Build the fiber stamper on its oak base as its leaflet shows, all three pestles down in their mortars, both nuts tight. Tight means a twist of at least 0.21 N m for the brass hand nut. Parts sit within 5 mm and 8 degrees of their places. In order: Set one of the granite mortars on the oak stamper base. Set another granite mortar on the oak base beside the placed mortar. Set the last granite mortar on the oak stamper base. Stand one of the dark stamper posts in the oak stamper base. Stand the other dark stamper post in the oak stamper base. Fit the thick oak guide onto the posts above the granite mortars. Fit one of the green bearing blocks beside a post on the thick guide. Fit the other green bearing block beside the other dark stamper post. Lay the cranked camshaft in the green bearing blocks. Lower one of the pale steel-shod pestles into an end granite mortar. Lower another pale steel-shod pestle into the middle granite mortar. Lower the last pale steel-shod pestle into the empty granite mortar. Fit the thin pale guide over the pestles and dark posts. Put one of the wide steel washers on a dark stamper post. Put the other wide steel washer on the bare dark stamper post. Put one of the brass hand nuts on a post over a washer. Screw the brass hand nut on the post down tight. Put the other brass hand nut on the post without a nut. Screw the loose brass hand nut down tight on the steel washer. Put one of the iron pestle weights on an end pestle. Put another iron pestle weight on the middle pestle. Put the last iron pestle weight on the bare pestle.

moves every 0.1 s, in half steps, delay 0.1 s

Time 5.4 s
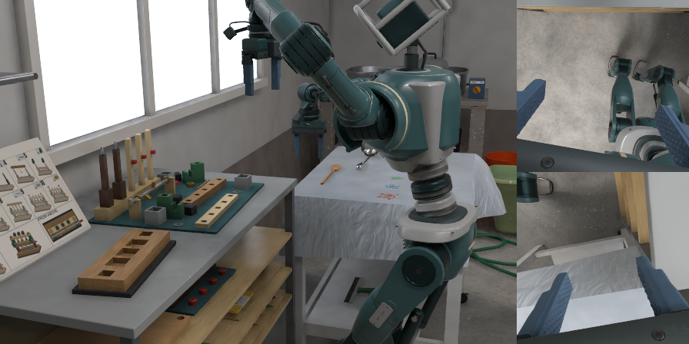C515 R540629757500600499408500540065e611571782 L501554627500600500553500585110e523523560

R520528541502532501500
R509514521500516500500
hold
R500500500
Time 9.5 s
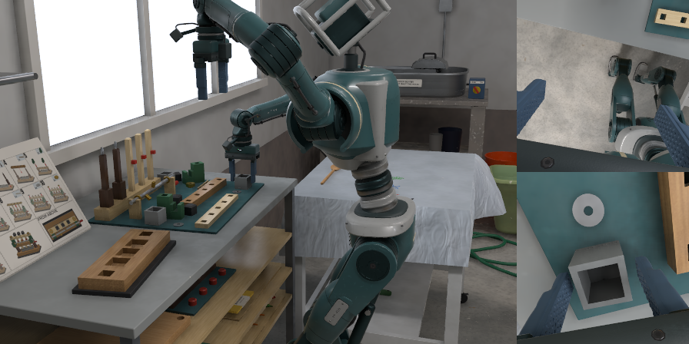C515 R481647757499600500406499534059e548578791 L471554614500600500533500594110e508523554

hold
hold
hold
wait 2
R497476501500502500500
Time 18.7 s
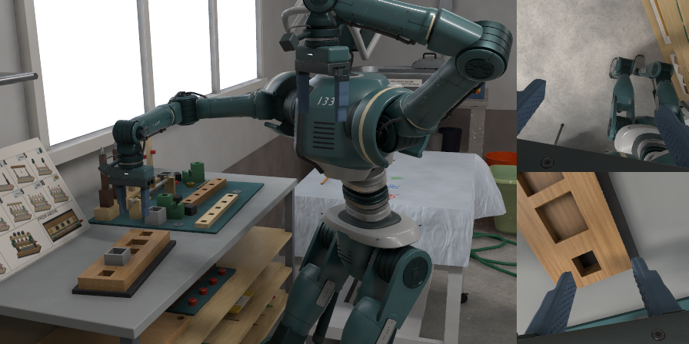C515 R416631632500600500407500537057e443574697 L527553537500600499452500588110e598523522

B489492481
B495496491
B494492485
B488484470
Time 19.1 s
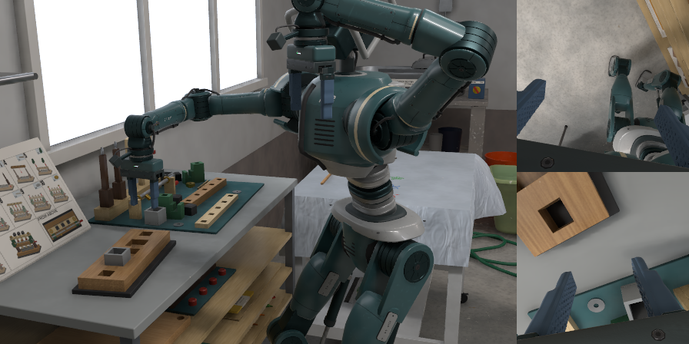C515 R419631647500600500410500544057e452574716 L523554544500600500459500591110e591523527

B481476457
B476471449
B475470447
B477473450
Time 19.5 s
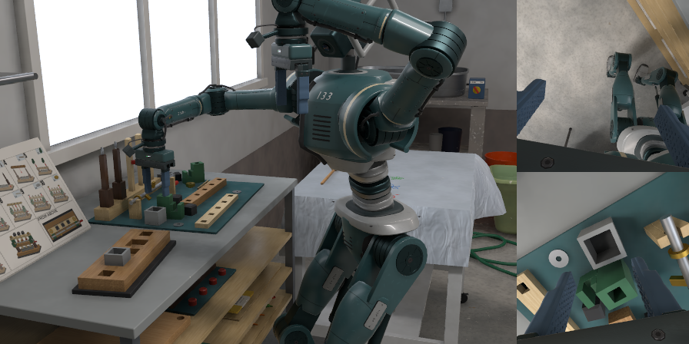C515 R424631678500600500416500555057e463574737 L515553563500600500470500595110e582523535

B481477458
B486483469
B493491484
hold
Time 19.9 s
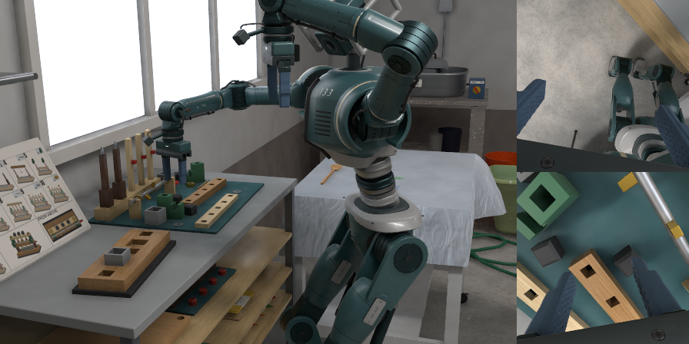C515 R432631705500600500423500564057e480574761 L509553581500600499481501598110e571523546

hold
hold
hold
hold
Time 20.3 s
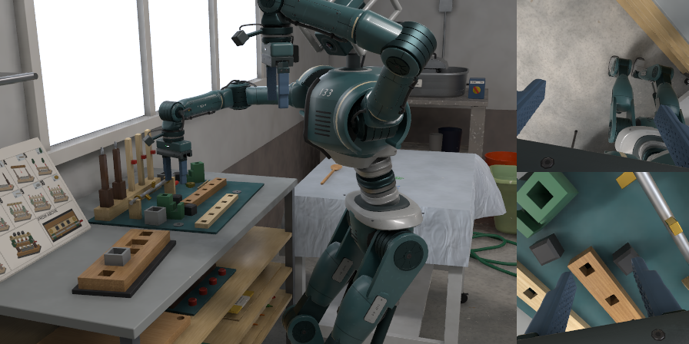C515 R432631704500600500423500564057e480574762 L509554580500600500481500598110e571523546

hold
R501500503500504500503
R505496519500520500500
R510490540500540500500
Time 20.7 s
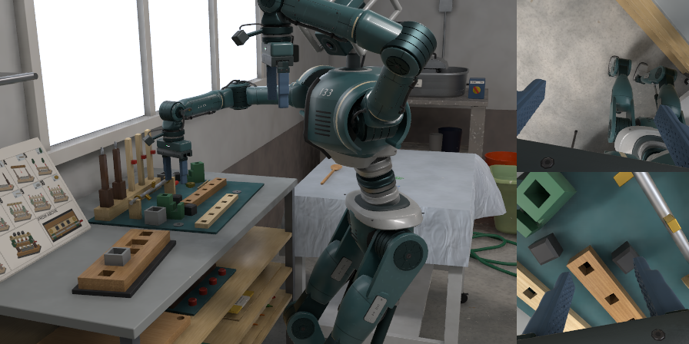C515 R432631706500600500427500569060e481574764 L509554580500600500481500598110e571523546

R511486557500558500500
R514484565500570500500
R514484570500576500500
R509484569500576500500
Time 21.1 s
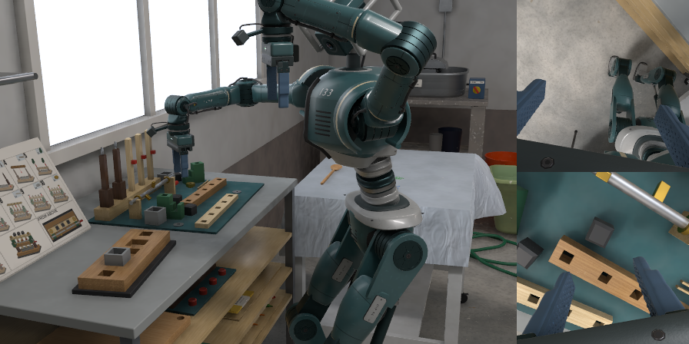C515 R435628720499600500469500595060e489572773 L509554580500600500481500598110e571523546

R504484566500574500500
R499484566500574500500
R495484566501576498500
R491482564501576498500
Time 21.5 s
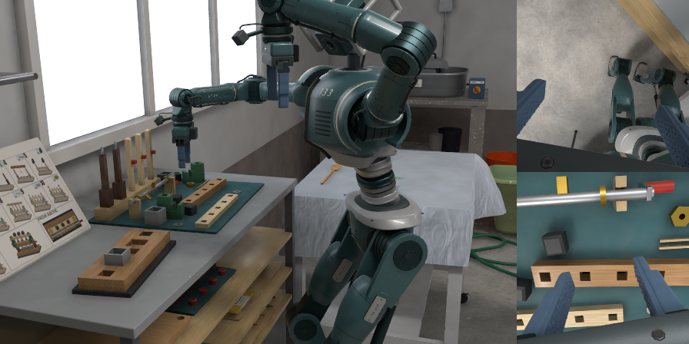C515 R435624734500600500525500597060e495571780 L509554580500600500481500598110e571523546

R486482561500574500500
R482484561502574501500e512488511
R477484558502576501500
R472482558500576500500
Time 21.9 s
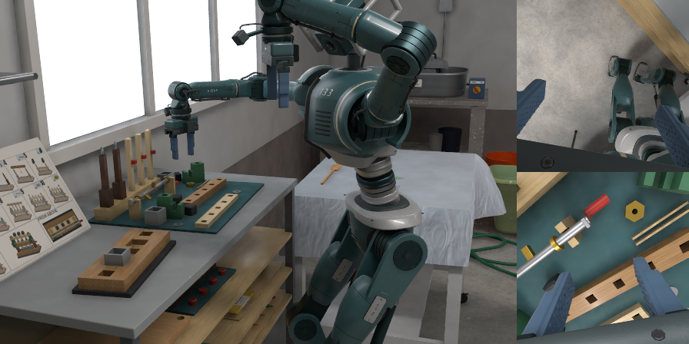C515 R432621746500600501568500573060e498570782 L509553580500600500481500598110e571523546

R468482557500574500500
R464482556500574500500
R461484554500576500500
R457486552500574500500
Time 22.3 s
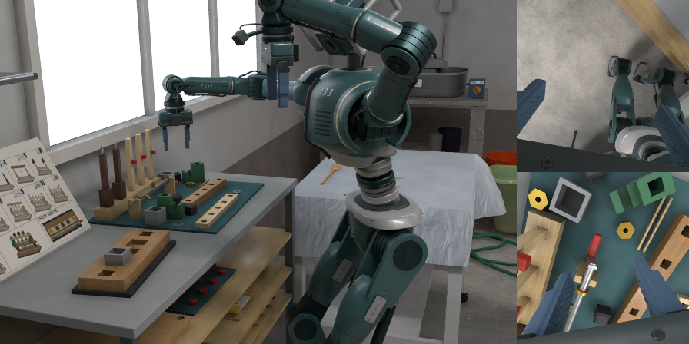C515 R424617760500600500598500518060e496569781 L509554580500600500481500598110e571523546

R451490550502574501500
R448502547502570501500
R460540535502552501500
R478576519502530501500
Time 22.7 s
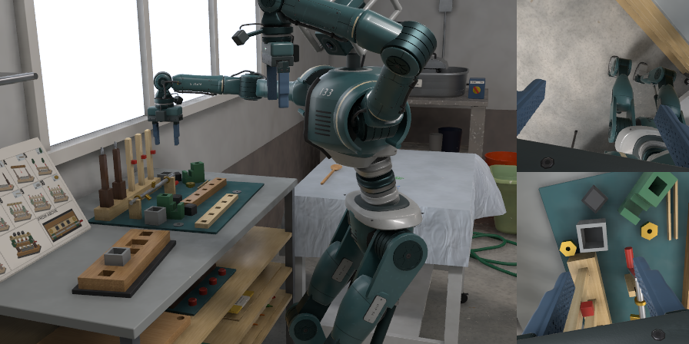C515 R415617769500600500596500472060e491568776 L509554580500600500481500598110e571523546

R491580508500512500500
R496560503
R498532499
R500510500502500501500
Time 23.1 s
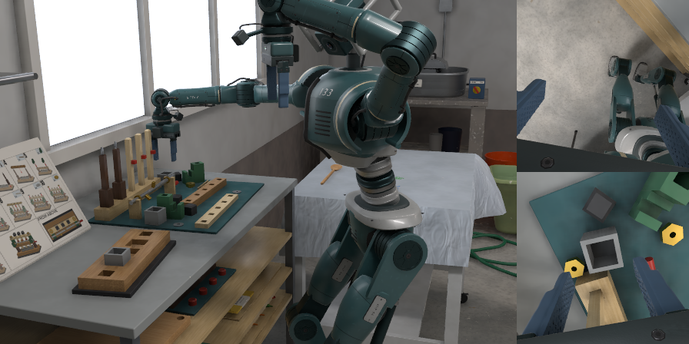C515 R413631770501600500593499464060e488574773 L509554580500600500481500598110e571523546

hold
hold
R500524500
R499550502
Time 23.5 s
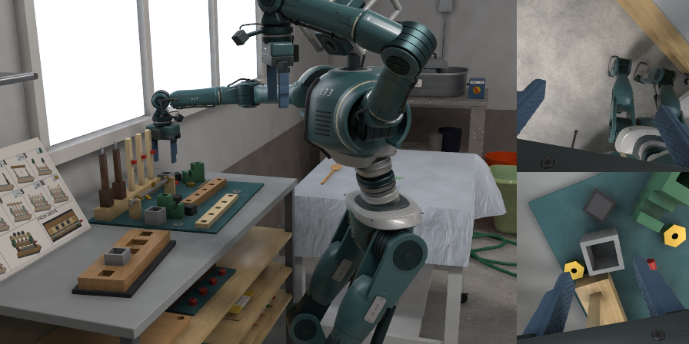C515 R413634770500600500593500463060e488575773 L509554580500600500481500598110e571523546

R499562502
R500558500
R501544498
R500528500499500502500
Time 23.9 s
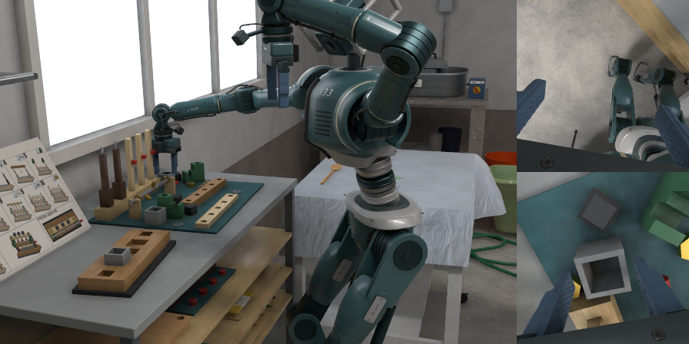C515 R413645771500600500593500464060e488579771 L509554580500600500481500598110e571523546

R500512500
hold
hold
R500500500500500500475
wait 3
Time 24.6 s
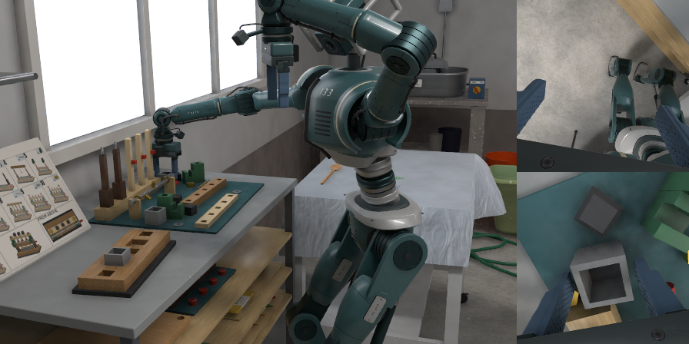C515 R413647771499600500593500463060e488580771 L509554580500600500481500598110e571523546

hold
hold
hold
hold
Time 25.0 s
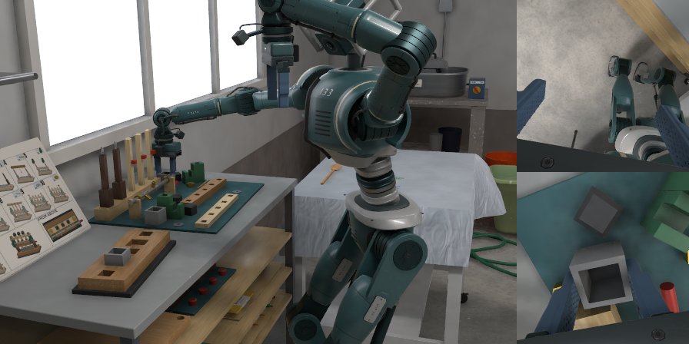C515 R413647770499600500593500463045e488580771 L509554580500600500481500598110e571523546

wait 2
R500470500
R500436500
R500408500
R503396499e503454511
